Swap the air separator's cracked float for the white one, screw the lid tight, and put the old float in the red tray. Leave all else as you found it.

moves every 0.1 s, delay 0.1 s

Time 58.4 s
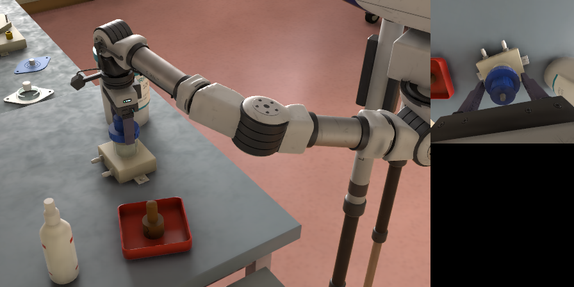C537 R450694517500600500438500579079e523654466

R500500500501441499500
R500500500501441499500
R501499500500442499500
R500499500500442499500
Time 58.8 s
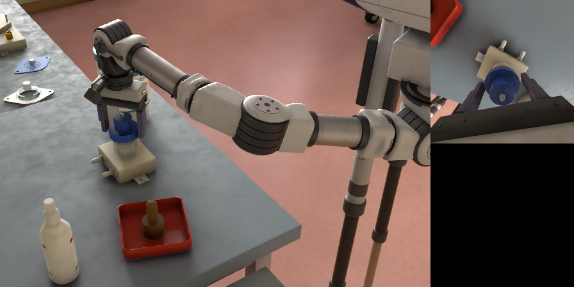C537 R450694517500600500400500507079e523653466

R500500500500441500500
R500500500500441500500
R500500500500441499500
R500500500500441499500
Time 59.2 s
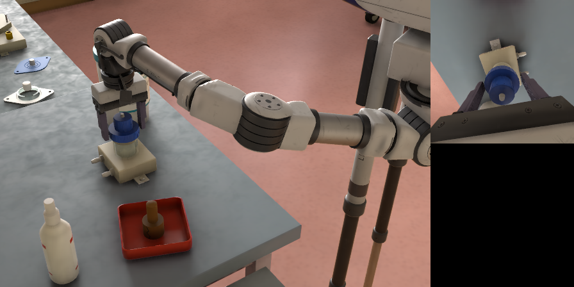C537 R451694517500600500428500431079e524651466

R500500500500441499500
R500500500500441500500
R500500500500441500500e500500499
R500500500500442500500
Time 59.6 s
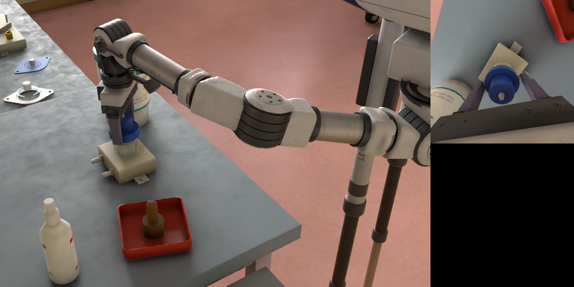C537 R450694517500600500493500400079e524650466

R500500500501442499500
R500499500501441499500
R500499500500441499500
R500499500500441499500
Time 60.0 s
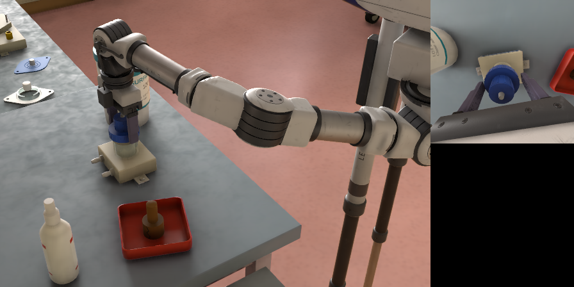C537 R450694517500600500576500435079e524649466

R500500500500441499500
R500500500500441499500
R500500501500441500500
R500500500500442500500
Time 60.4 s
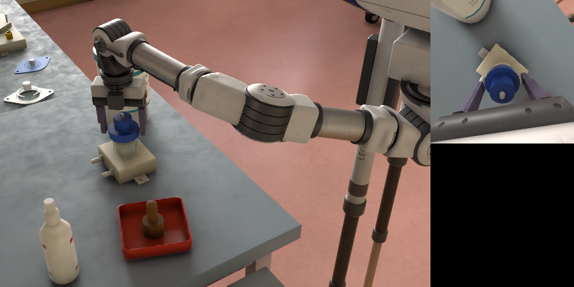C537 R450694517500600500599500514079e525647466

R500500500500448499500
R500500500500457499483
R500500501500474500500
R500500500500489500500
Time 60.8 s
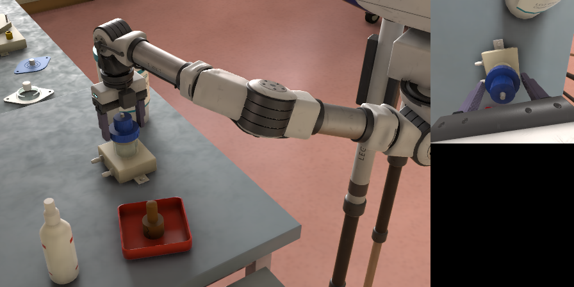C537 R450694517500600500574500567079e526645467

R500500499
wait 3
R500500499500500500490
hold
hold
R500500499500517500500
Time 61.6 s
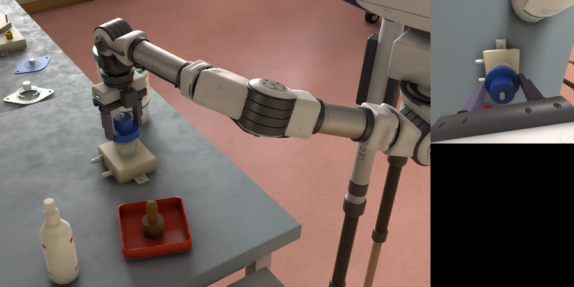C537 R450694517500600500573500569067e526645467

R500500499500535500500
R500500499500548500500
R500500499500555501500
R500500499500559501500
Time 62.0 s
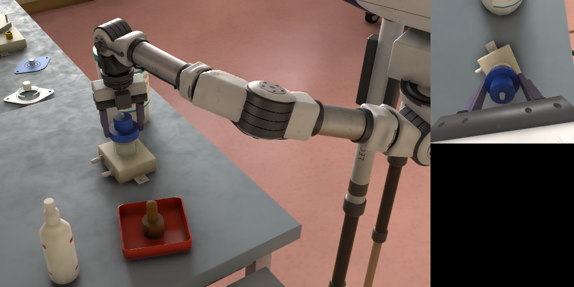C537 R451694517500600500599500515067e525646467

R500500499500559501500
R500500499500559501500
R499500499500559502500
R499500499500559502500
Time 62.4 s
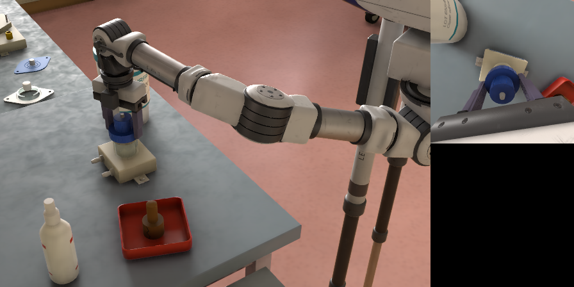C537 R451694517501600500577499437067e524648467

R499500499501559502500
R499500499501559502500
R499500499501559502500
R499500499501559502500
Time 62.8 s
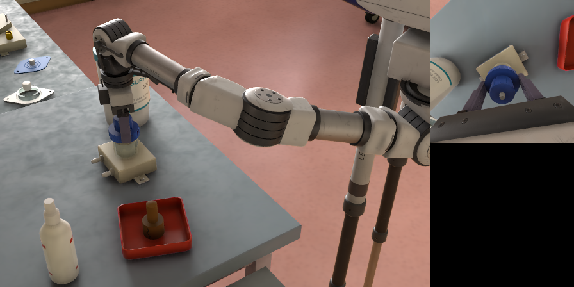C537 R451694517501600499515499401067e524650467

R499500499501559501500
R499500500502559501500
R499500500502559501500
R499500500501559501500
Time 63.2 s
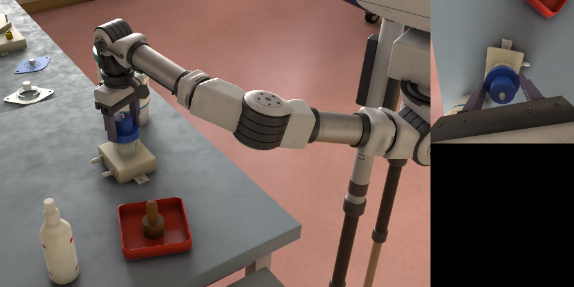C537 R451694517500600499429499430067e524652466

R499500500501559501500
R499500500501558500500
R499500500501558500500
R500499500501559501500
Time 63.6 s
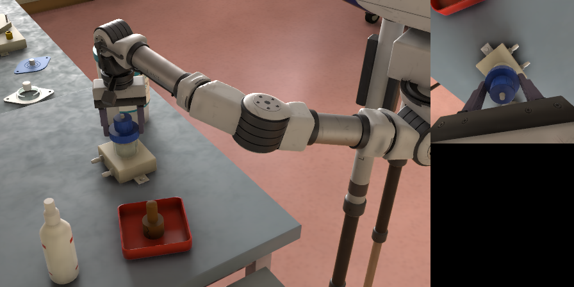C537 R451694517500600499400500495067e523652466

R500499500501559501500
R500499500501559501500
R500499500501559501500
R500499500501559501500
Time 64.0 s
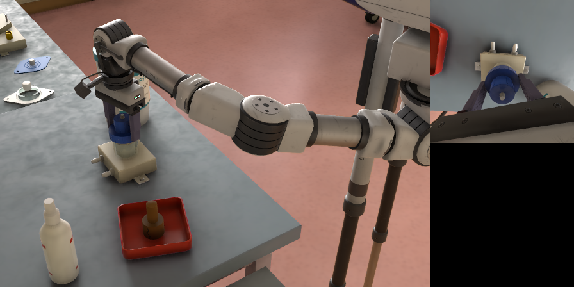C537 R451695517500600499429501571067e523654466

R500499500501559501500
R500499500501559501500
R500499499501558501500
R500499499501552501500
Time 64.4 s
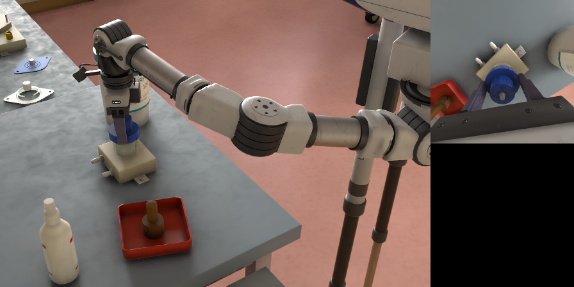C537 R450695517500600499515501599067e523655466

R500499499501544501511
R500499499501527501500
hold
R500499499
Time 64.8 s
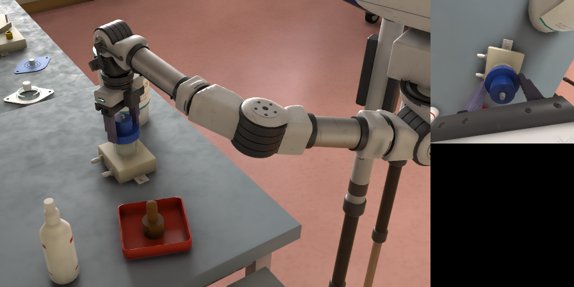C537 R450695517500600499554500584067e523655466

hold
hold
hold
hold
hold
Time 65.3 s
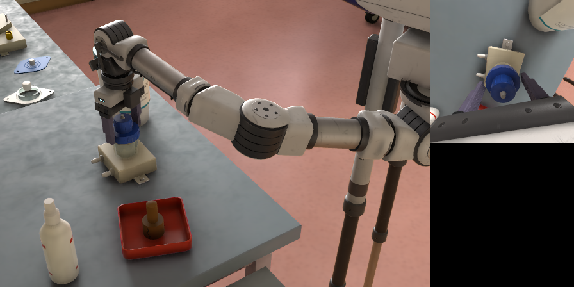C537 R450694517500600500554500584078e523655465

R500500500500484499500
R500500500500466499500
R500500500500452499500
R500500500500446500500
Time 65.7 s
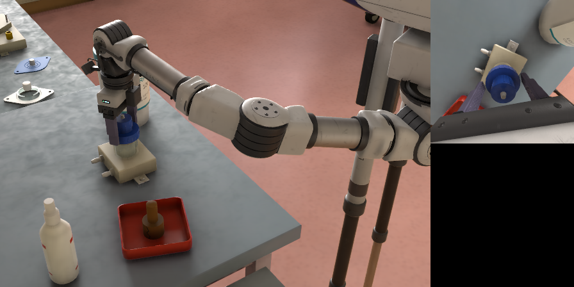C537 R451695517500600500517500599078e523655466

R500500500500442500500
R500500500500441499500e500502500
R500500500500441499500
R500500500500441499500
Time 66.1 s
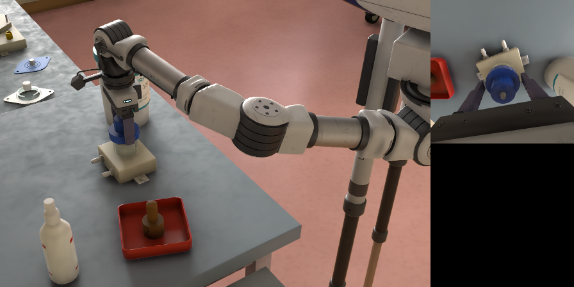C537 R450695517500600500439500579078e523655466

R500500500500441500500
R500500500501441500500
R500500500501442499500
R500500500500442499500
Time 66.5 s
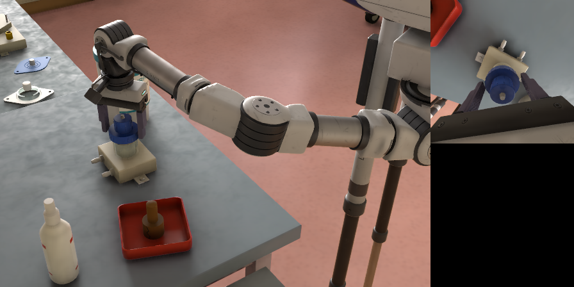C537 R450695517500600500402500518078e523654466

R500500501500441499500
R500500500500441500500
R500500499500441500500
R500500500500441499500
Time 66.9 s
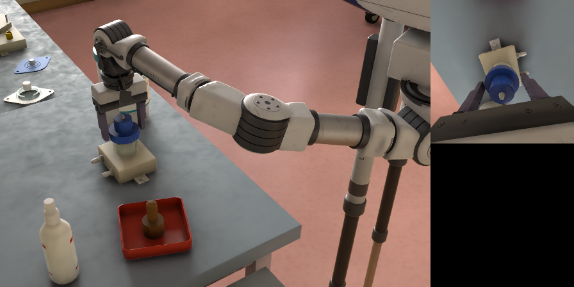C537 R450695516500600500428499431078e524652466

R500499501501441499500
R500500500501441499500
R500500499500442500500
R500500500500442499500
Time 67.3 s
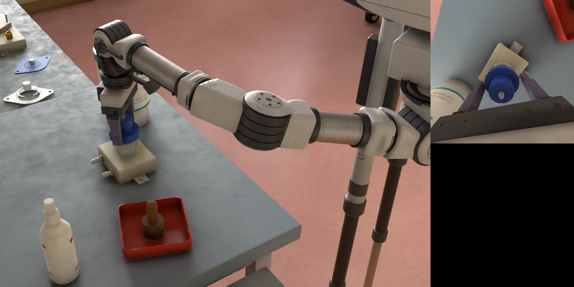C537 R450695516500600500503500400078e524650466

R500500501500441499500
R500500500500441499500
R500500500500441500500
R500500500500441500500
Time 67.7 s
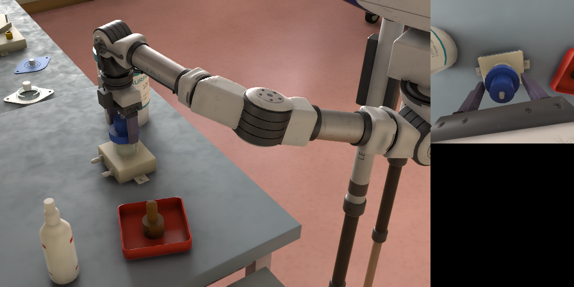C537 R450694517500600500576500435078e525648466

R500500500500441499500
R500500500500441499500
R500500500500441499500
R501500500500443499500
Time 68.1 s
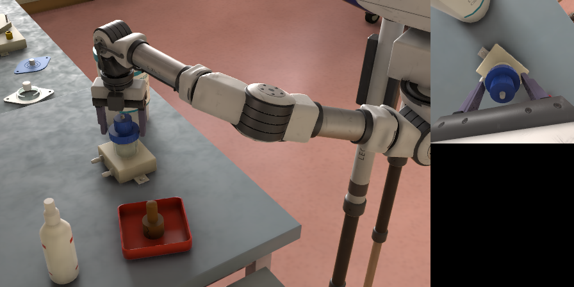C537 R450695517500600500599500513078e525646466

R500500500500449499500e501499501
R500500500500457500483
R500500501500473500500
R500499500500489500500
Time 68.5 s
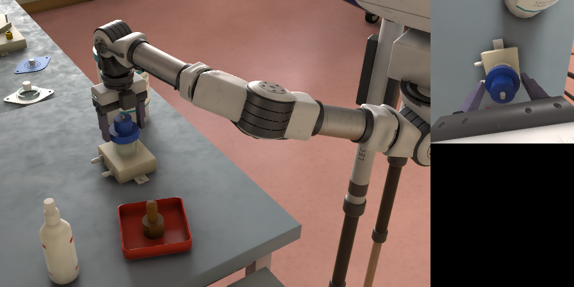C537 R450695517500600500576500565078e525646467

hold
hold
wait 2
R500500500500516500490
R500500500500534500500
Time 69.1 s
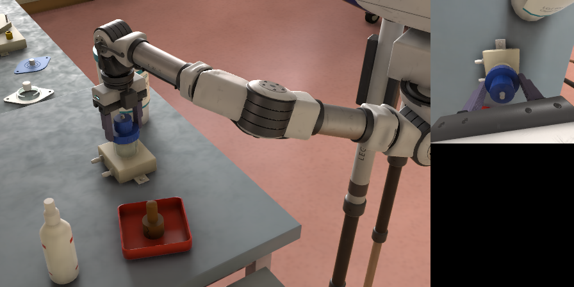C537 R451694517500600500573500568067e525645467

R500500500500548501500
R500500499500555501500
R500500499500558501500
R500500499500558501500
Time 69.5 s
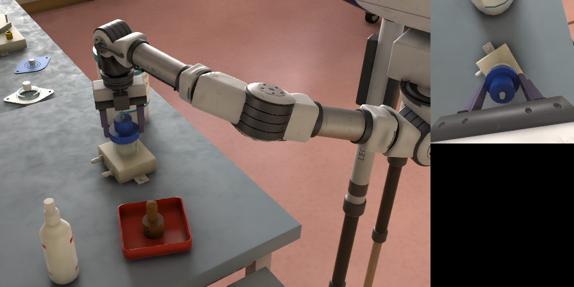C537 R451695517500600500599500514067e525647467

R500500500500559501500
R500500500501559501500
R499500499501559502500
R499500499501559502500
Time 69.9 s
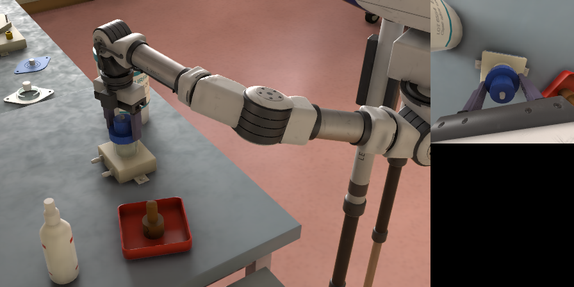C537 R451695517501600499570499428067e524649467

R499500499501559502500
R499500500502558501500
R499500500502558501500
R499500500501559501500
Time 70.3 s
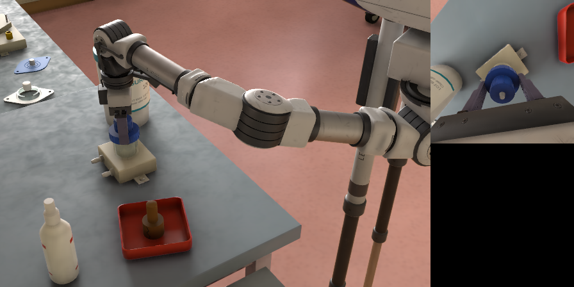C537 R451695517501600499504499400067e524651467

R500500499502559501500
R500500499502559501500
R500500499501559500500
R500500500501559500500
